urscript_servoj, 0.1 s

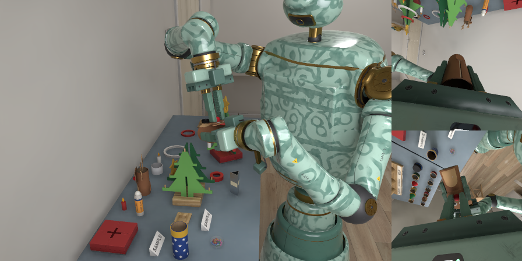R joints 114 16 -82 87 143 -106 21, 466 22 1169, 0 29 -96, -100 5 1, 14. L joints 47 14 -18 107 120 -101 -4, 469 13 1118, -1 -95 -30, 100 -1 0, 45. Torso joints 323. Base. Camera 965 653 1484, -52 -75 -40, -81 58 -4
servoj([1.9933, 0.2722, -1.4236, 1.5154, 2.5014, -1.8446, 0.3627]) # right
rq_move(222) # right
servoj([0.8210, 0.2471, -0.3128, 1.8653, 2.0966, -1.7568, -0.0721]) # left
rq_move(150) # left
set_torso([0.323])
set_base([0.000, 0.000, 0.0000])

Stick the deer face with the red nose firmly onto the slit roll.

servoj([1.9904, 0.2719, -1.4233, 1.5166, 2.4950, -1.8408, 0.3617]) # right
rq_move(228) # right
rq_move(157) # left
set_base([0.000, 0.000, 0.0003])
